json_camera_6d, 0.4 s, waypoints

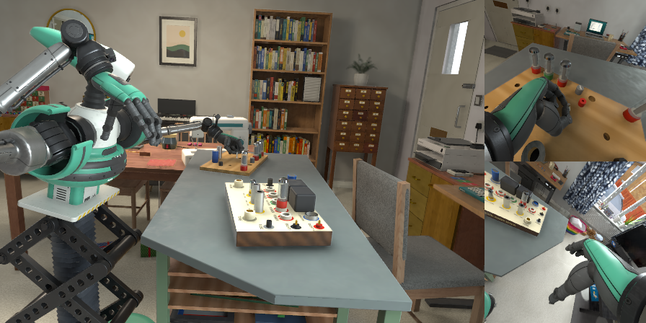R -238 -52 763, -4 97 24, 99 8 -13, 96, tips 15 -12 123, 21 106 124, 4 106 125, -13 107 122, -28 104 102. L -25 -32 1742, 29 85 -44, -88 6 -47, 0, tips 18 -37 106, 19 -52 108, 7 -44 67, -10 -42 60, -21 -40 54. Base. Camera 433, 5 -97 -24
{"right": {"position": [-0.238, -0.052, 0.763], "rotation": [0.148, -0.229, 0.962, 0.988, 0.078, -0.134], "gripper": 0.096, "thumb": [0.015, -0.012, 0.123], "index": [0.021, 0.106, 0.124], "middle": [0.004, 0.106, 0.125], "ring": [-0.013, 0.107, 0.122], "little": [-0.028, 0.104, 0.102]}, "left": {"position": [-0.025, -0.032, 1.742], "rotation": [0.368, -0.523, -0.769, -0.883, 0.063, -0.465], "gripper": 0.000, "thumb": [0.018, -0.037, 0.106], "index": [0.019, -0.052, 0.108], "middle": [0.007, -0.044, 0.067], "ring": [-0.010, -0.042, 0.060], "little": [-0.021, -0.040, 0.054]}, "base": [0.000, 0.000, 0.000]}

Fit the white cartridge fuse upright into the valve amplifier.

{"right": {"position": [-0.238, -0.052, 0.763], "rotation": [0.148, -0.229, 0.962, 0.988, 0.078, -0.134], "gripper": 0.096, "thumb": [0.015, -0.012, 0.123], "index": [0.021, 0.106, 0.124], "middle": [0.004, 0.106, 0.125], "ring": [-0.013, 0.107, 0.122], "little": [-0.028, 0.104, 0.102]}, "left": {"position": [-0.026, -0.029, 1.743], "rotation": [0.368, -0.522, -0.769, -0.883, 0.063, -0.465], "gripper": 0.001, "thumb": [0.018, -0.040, 0.105], "index": [0.019, -0.050, 0.107], "middle": [0.007, -0.044, 0.067], "ring": [-0.010, -0.042, 0.060], "little": [-0.021, -0.041, 0.053]}, "base": [0.000, 0.000, 0.000]}
